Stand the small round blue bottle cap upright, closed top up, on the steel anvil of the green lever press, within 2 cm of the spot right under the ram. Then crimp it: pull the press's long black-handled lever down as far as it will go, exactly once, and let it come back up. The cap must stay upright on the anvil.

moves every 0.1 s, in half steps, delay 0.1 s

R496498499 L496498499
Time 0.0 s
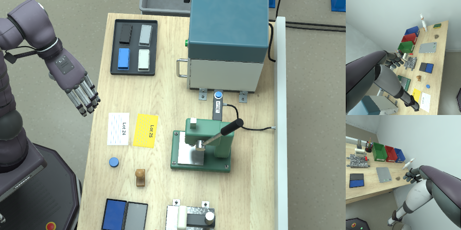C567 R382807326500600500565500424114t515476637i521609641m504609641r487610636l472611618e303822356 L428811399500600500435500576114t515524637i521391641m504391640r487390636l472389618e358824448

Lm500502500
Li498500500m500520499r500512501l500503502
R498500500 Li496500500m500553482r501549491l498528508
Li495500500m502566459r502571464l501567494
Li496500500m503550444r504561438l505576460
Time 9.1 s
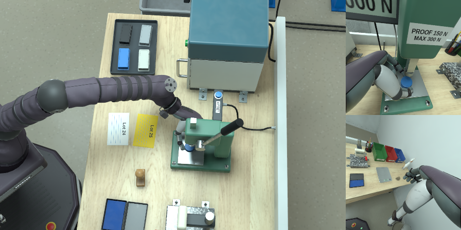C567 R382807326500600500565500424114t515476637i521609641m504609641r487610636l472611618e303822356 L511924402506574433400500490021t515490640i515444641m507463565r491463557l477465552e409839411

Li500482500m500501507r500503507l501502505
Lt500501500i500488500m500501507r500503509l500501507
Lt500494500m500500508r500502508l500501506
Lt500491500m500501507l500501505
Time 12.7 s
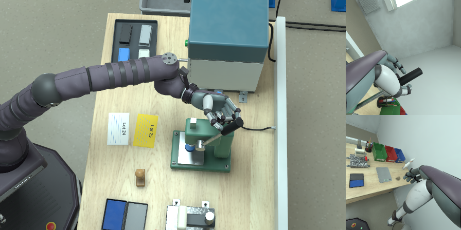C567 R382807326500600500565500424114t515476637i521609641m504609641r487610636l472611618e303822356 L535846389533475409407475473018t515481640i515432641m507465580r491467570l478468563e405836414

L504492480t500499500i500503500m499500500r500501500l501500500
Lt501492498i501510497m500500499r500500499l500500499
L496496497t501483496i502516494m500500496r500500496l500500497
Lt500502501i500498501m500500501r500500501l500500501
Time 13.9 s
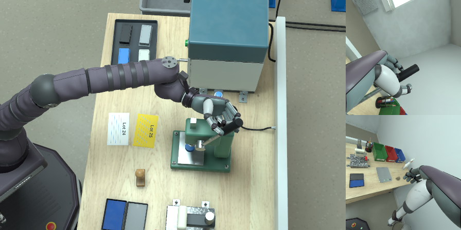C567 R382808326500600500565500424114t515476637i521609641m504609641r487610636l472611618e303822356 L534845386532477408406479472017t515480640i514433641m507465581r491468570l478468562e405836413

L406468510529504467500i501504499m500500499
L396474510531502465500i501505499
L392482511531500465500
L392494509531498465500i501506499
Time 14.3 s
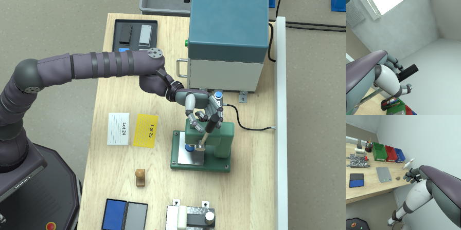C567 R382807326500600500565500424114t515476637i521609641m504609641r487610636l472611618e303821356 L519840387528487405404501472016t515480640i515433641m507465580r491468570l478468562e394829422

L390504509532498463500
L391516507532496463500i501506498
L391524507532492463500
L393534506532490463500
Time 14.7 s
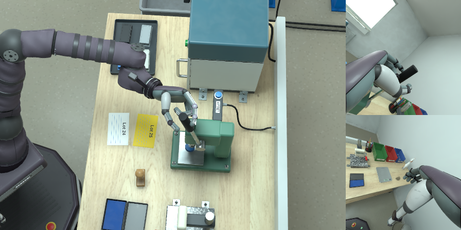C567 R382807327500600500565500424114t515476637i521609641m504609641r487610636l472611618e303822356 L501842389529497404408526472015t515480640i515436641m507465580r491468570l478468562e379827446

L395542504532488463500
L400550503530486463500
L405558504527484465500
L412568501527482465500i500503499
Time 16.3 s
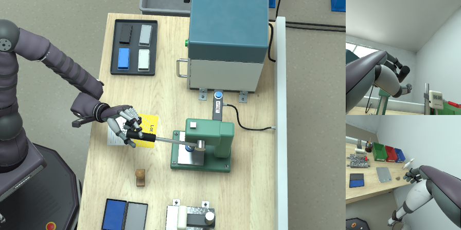C567 R382807326500600500565500424114t515476637i521609641m504609641r487610636l472611618e303822356 L466877391563508423452582470019t515480640i516427643m507465580r491468570l478468562e370829455

L498508502500500502500i499518495
Li500519495
Li500521494
L500508502i501522493
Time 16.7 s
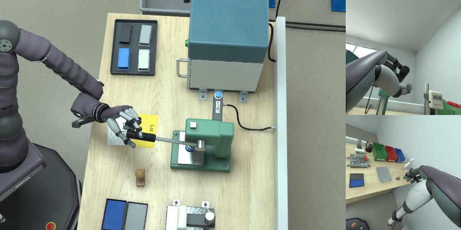C567 R382807326500600500565500424114t515476637i521609641m504609641r487610636l472611618e303822356 L466877391563507423453583469019t515480640i515427642m507465580r491468570l478468562e371829455

Li501524493
Li501525492
Li501526492
Li502527491
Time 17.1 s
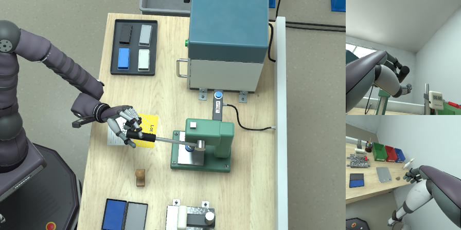C567 R382807326500600500565500424114t515476637i521609641m504609641r487610636l472611618e303822356 L466877391563507423453583469019t515480640i515428642m507465580r491468570l478468562e371829455

L497512504502498502500i502528491
L497514504i503529490
Li503530489
Li503531489
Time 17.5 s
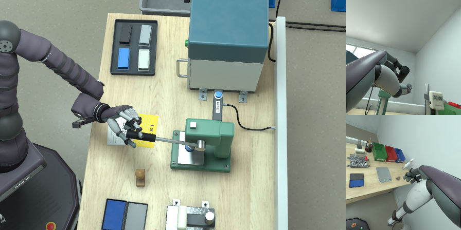C567 R382807326500600500565500424114t515476637i521609641m504609641r487610636l472611618e303822356 L466877391564507423454583470018t515480640i515429642m507465580r491468570l478468562e371829454

L500500502498502508500i502532488
L506484503495508513500i502533487
L518456503491516523500i503533487
L528434503488522530500
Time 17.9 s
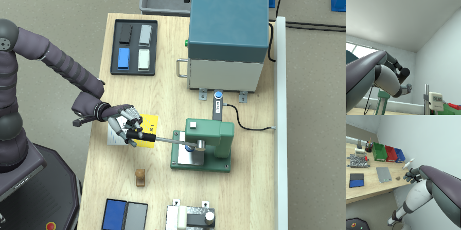C567 R382807326500600500565500424114t515476637i521609641m504609641r487610636l472611618e303822356 L467875391561508422451581470014t515480640i513437640m507465580r491468570l478468562e369829456

L538416501483524533500
L548406503481524535500i502510495e465524544
L562404504479524537500i500501500e492518531
L573410504476522538500i499495503
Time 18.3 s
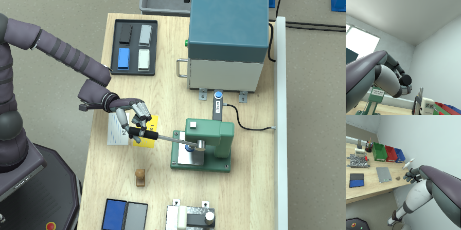C567 R382807326500600500565500424114t515476637i521609641m504609641r487610636l472611618e303822356 L474863390547511413432568471005t515481640i517459632m507465580r491468570l478468562e361833464

L581418504474518538500i498491504
L587426503474516538500t500498500i498488505
L592434500472514537500t500499500i499488504
L596442497472514537500i499489503
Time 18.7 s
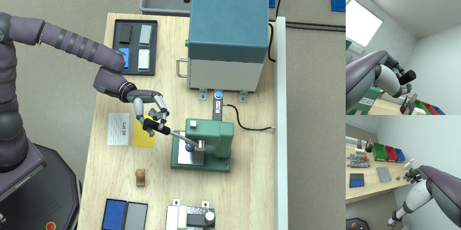C567 R382807327500600500565500424114t515476637i521609641m504609641r487610636l472611618e303822356 L486850390534506406416547472009t515480640i515447637m507465580r491468570l478468562e366833465

L601454495470512537500t500501500i500492502
L603462496470508537500i500495501
L601470493471506535500i500498501
L600476491469504535500e585482327
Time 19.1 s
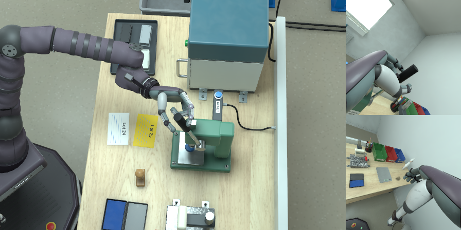C567 R382807327500600500565500424114t515476637i521609641m504609641r487610636l472611618e303822356 L503842389527497404407524473016t515480640i515434641m507465580r491468570l478468562e377829451

L600488491469502535500
L602500491466500536500i500503499
L600512491469498535500i500504499
L591518491469496533500i500505499
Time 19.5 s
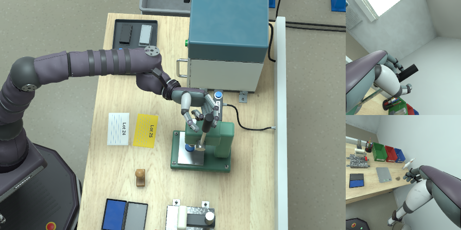C567 R382807326500600500565500424114t515476637i521609641m504609641r487610636l472611618e303822356 L520841388526486405404500473017t515480640i515432641m507465580r491468570l478468562e392828423

L577522493472496529500i501506499
L560520493477494524500t500506500i501499499
L542514496482496517500t500515500i501488499
L525506497489496512500i500485498
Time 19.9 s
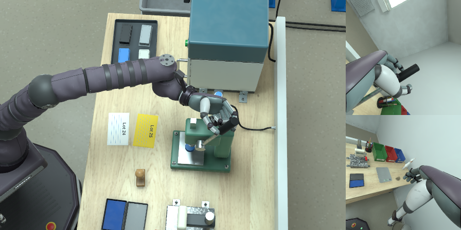C567 R382807326500600500565500424114t515476637i521609641m504609641r487610636l472611618e303822356 L533845386531478408406480473021t515483640i515431641m507465580r491468570l478468562e403835413

L512500500i501489498
Li500496500
Li500501501
hold
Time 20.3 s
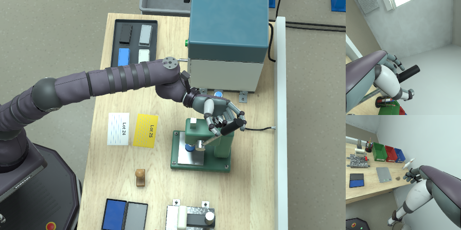C567 R382807326500600500565500424114t515476637i521609641m504609641r487610636l472611618e303822356 L536845386533476409407476473039t515495640i515418640m507465580r491468570l478468562e406837411

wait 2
L493498517t500505500i500496500
L485500536
L463500562i500496500
L438496578e461470543
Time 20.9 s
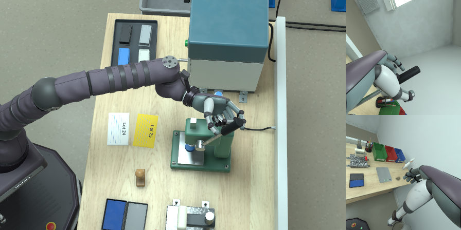C567 R382807326500600500565500424114t515476637i521609641m504609641r487610636l472611618e303822356 L535846388533476409407476473043t515499640i515417641m507465580r491468570l478468562e406837412

L408484572e426452565
L387476555
L385476535
L393482524
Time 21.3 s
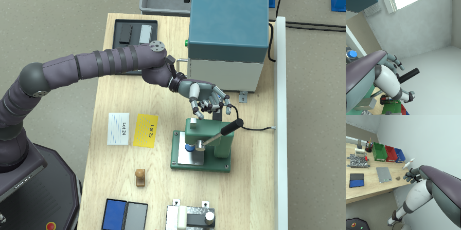C567 R382807326500600500565500424114t515476637i521609641m504609641r487610636l472611618e303822356 L523844400534476409407476472045t515500640i515416641m507465580r491468570l478468562e395829422

L416488514500502500500e408504649
L437488510
L458488504
hold
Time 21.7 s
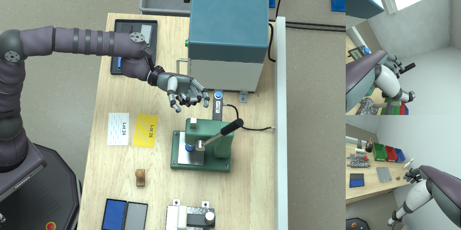C567 R382807327500600500565500424114t515476637i521609641m504609641r487610636l472611618e303822356 L508842404534475409407475472045t515500640i515416641m507465580r491468570l478468562e378828447

hold
hold
hold
hold
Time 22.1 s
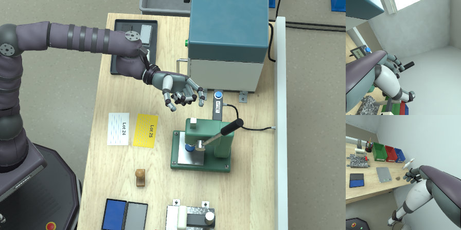C567 R382807327500600500565500424114t515476637i521609641m504609641r487610636l472611618e303822356 L506841404533475409407475473045t515500640i515416641m507465580r491468570l478468562e375828451

hold
hold
hold
hold
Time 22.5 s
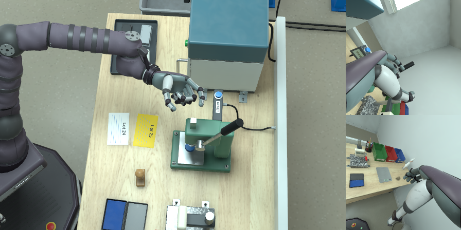C567 R382807327500600500565500424114t515476637i521609641m504609641r487610636l472611618e303822356 L506841404533475409407475473045t515500640i515416641m507465580r491468570l478468562e375828451

hold
hold
hold
hold
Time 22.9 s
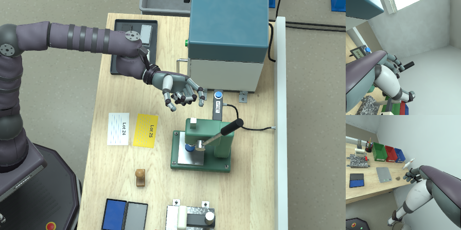C567 R382807327500600500565500424114t515476637i521609641m504609641r487610636l472611618e303822356 L506841404533475409407475473045t515500640i515416641m507465580r491468570l478468562e375828451

done
